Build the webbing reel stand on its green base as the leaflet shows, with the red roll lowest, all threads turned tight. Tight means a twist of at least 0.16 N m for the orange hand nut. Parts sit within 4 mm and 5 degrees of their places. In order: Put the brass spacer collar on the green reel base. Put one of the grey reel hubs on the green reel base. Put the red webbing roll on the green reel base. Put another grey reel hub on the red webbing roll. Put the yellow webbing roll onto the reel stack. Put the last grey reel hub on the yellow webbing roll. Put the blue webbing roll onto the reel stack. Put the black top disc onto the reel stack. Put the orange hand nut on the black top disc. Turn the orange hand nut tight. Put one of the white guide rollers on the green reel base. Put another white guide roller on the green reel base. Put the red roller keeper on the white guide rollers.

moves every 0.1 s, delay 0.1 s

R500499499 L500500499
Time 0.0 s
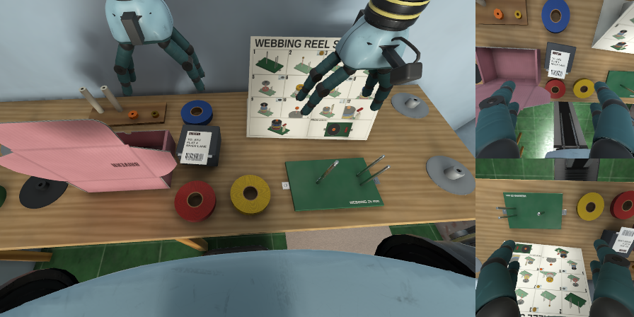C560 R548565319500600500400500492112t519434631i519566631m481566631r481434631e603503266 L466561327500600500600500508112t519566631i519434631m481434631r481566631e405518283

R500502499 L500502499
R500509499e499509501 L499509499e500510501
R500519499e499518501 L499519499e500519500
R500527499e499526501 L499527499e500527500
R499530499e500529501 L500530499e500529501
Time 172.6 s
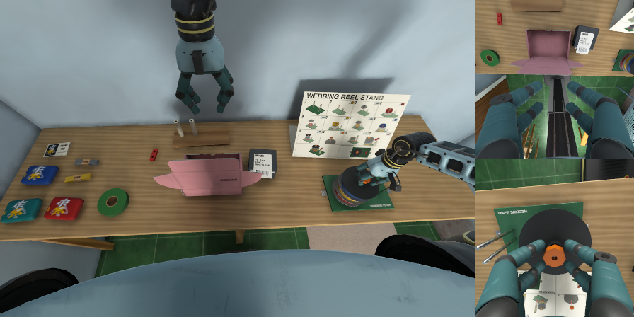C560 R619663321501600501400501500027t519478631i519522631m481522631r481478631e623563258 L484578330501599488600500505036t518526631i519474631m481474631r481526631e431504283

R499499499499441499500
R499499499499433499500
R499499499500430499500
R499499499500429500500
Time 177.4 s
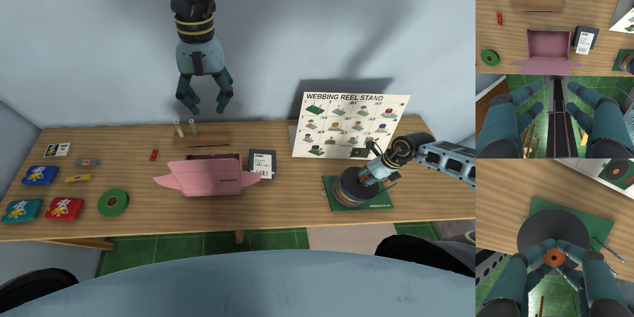C560 R619664321502600500596498528000t520495631i519508631m481508632r481489629e623563259 L484578329501599488600500505036t518526631i519474631m481474631r481526631e430504283

R498498498501528501500
R498498498500528501500
R498498498500528500500
R498498499500528500500
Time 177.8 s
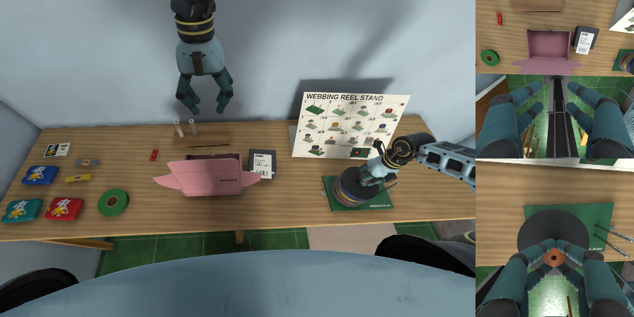C560 R619664321501600501600499497000t521494631i519508631m481507631r481489629e623563258 L484578330500599488600500505036t518526631i519474631m481474631r481526631e430504283

R498498499501528500500
R498498499501528500500
R498498499501528500500
R498498499501528500500
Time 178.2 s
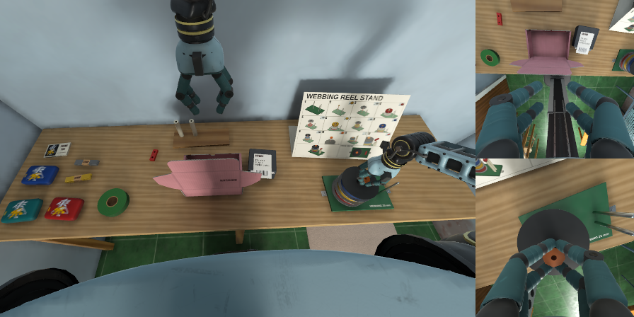C560 R619664321501600500594499466000t521494631i519508631m481507631r481489629e623563259 L484578330501599488600500505036t518526631i519474631m481474631r481526631e430504283

R498498499501528500500
R498498499501528500500
R498498499501528500500
R498498499501528500500
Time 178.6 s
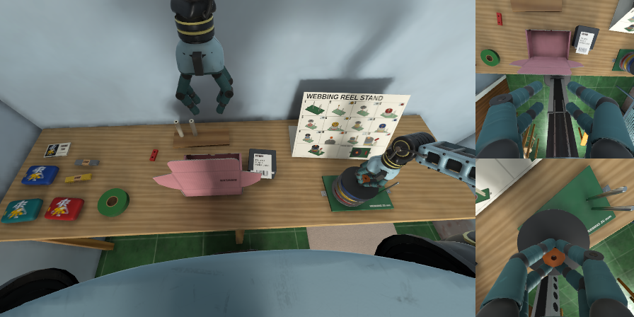C560 R619664321502600500579499439000t521494631i519508631m481507631r481489629e623563259 L484578330501599488600500505036t518526631i519474631m481474631r481526631e430504283

R498498499501527500500
R498498499501527500500
R498498500501527500500
R498498500500528500500
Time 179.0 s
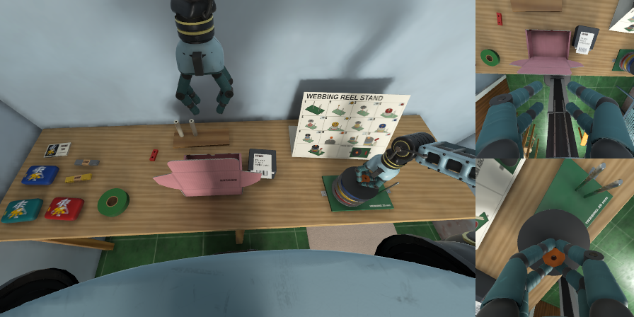C560 R618664321501600500556499417000t521494631i519508631m481507631r481489629e623563259 L484578330500599488600500505036t518526631i519474631m481474631r481526631e430504284

R498498500500528500500
R498498500501528500500
R499498500501527500500
R499498500501527500500
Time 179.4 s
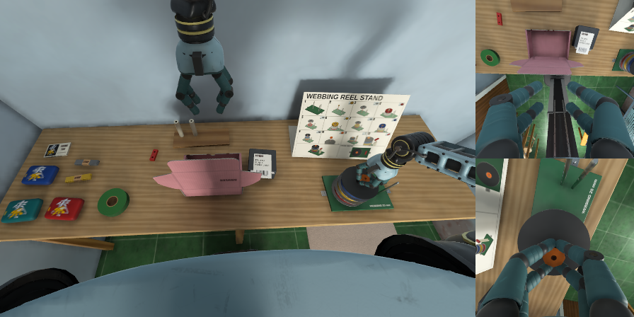C560 R618664321501600500527499404000t521495631i519508631m481507631r481489629e623564259 L484578330500599488600500505036t518526631i519474631m481474631r481526631e430504284

R499498500501527500500
R499498500501528500500
R499498500501528500500
R499498500501528500500
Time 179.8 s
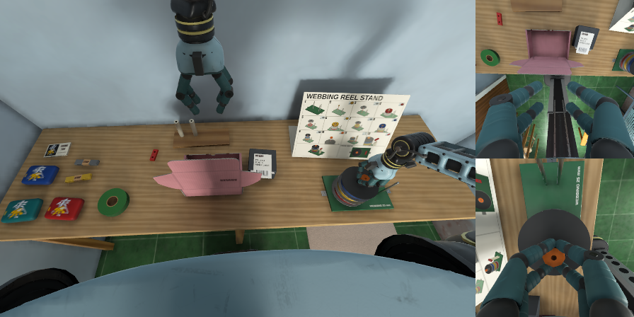C560 R618664321501600500497500400000t521495631i519508631m481507631r481489629e623564259 L484578330501599488600500505036t518526631i519474631m481474631r481526631e431504284

R499498500501527500500
R499498500500527500500
R499498500500527500500
R499498500500528500500
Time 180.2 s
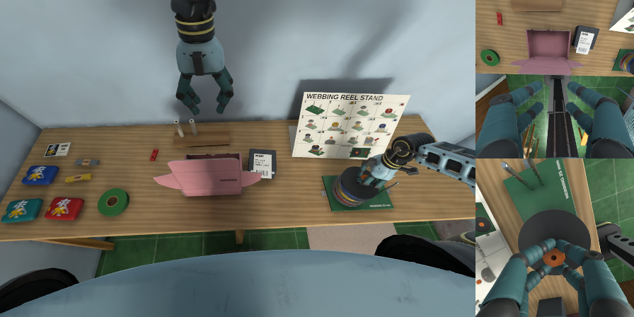C560 R618664321501600500466501406000t521494631i519508631m481507631r481489629e623564259 L484578330501599488600500505036t518526631i519474631m481474631r481526631e431504284

R499498500501528499500
R500498499501528499500
R500498499501528500500
R500498499501527500500
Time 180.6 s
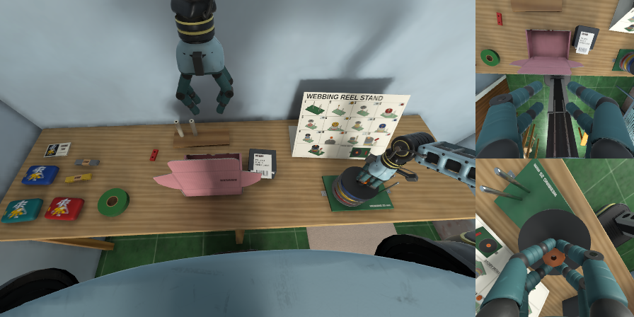C560 R618664321501600500438501421000t521494631i519508631m481507631r481489629e623564259 L484578330501599488600500505036t518526631i519474631m481474631r481526631e431504284

R500498499500527500500
R500498499500527500500
R500498499500528500500
R500498499501528500500
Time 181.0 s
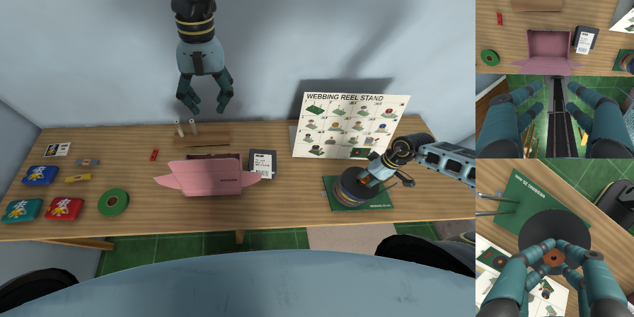C560 R618664321501600500417501444000t521495631i519508631m481507631r481489629e623564258 L484578330501599488600500505036t518526631i519474631m481474631r481526631e431504284

R500498499501528500500
R500498499501527500500
R500498499500527500500
R500498499500527499500
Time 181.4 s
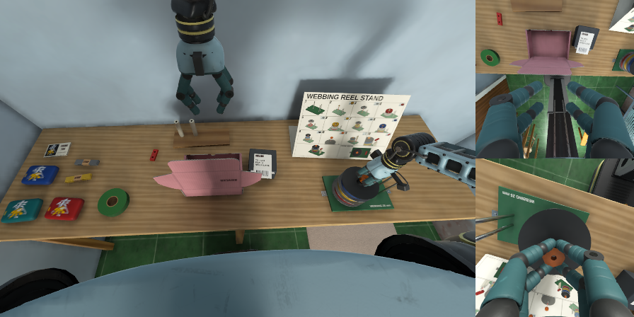C560 R618664321501600501404501473000t521495631i519508631m481507631r481489629e623564258 L484578330501599488600500505036t518526631i519474631m481474631r481526631e431504283

R500498499500526499500
R500498498500519500500
hold
hold
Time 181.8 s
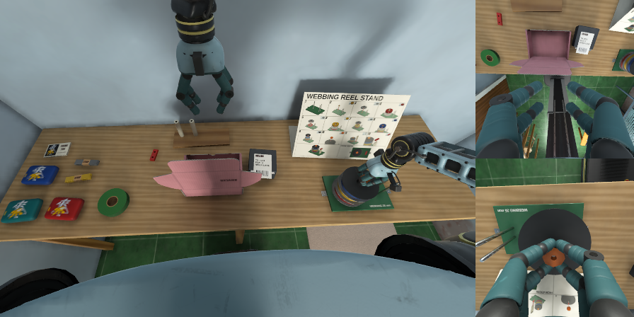C560 R618664321501600500400501501000t521495631i519508631m481507631r481489629e623564258 L484578330501599488600500505036t518526631i519474631m481474631r481526631e431504283

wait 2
Rt499516492i500477487m500476486r500519491
Rt499509495i500485491m500484491r500512494
Rt499495498i500500497m500500497r500500499
Rt498485500i500511500m500512499r500491501
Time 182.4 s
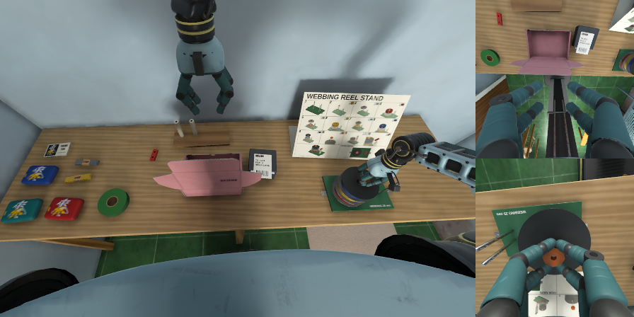C560 R618664321501600500400501505000t521495631i519509631m481508631r481489629e623564258 L484578329501599488600500505036t518526631i519474631m481474631r481526631e431504283

Rt498484501i500513501m500514500r500490502
Rt498485501i500513501m500514500r500489502
Rt499493500i500510500m500511500r500494501
Rt499499500i500503500m500503500r500498500
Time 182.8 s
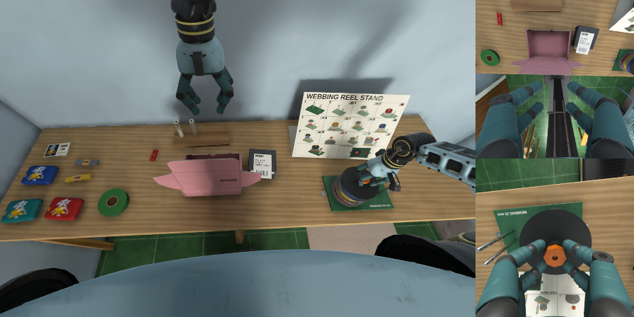C560 R619664321501600500400501505024t519479631i519519631m481520631r481480631e623564258 L484578330500599488600500505036t518526631i519474631m481474631r481526631e431504283

R499499500500498499500t500502500i500499500m500499500
R499499500500492499500r500501500
R499499499500482499500
R499499499500464500500
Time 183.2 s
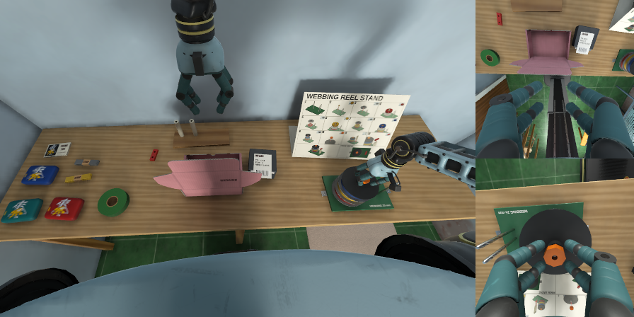C560 R619664321502600500400502500027t519478631i519522631m481522631r481478631e623564258 L484578330501599488600500505036t518526631i519474631m481474631r481526631e431504284

R499499498500447500500
R499499498500436500500e500498503
R499499499500432499500
R499499500499430499500
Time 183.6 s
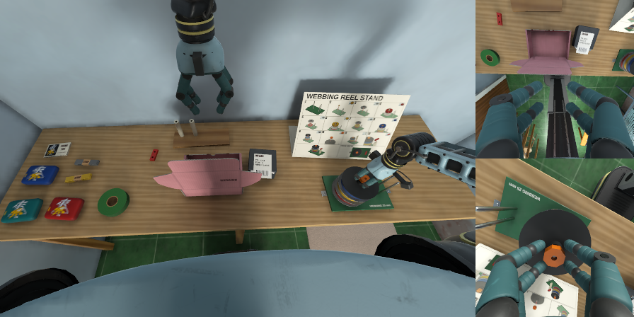C560 R619664321501600501417501445027t519479631i519521631m481522631r481479631e623563258 L484578330501599488600500505036t518526631i519474631m481474631r481526631e431504284

R499499499499430499500
R499499498499429499500
R499499498500429499500
R499499498500429499500
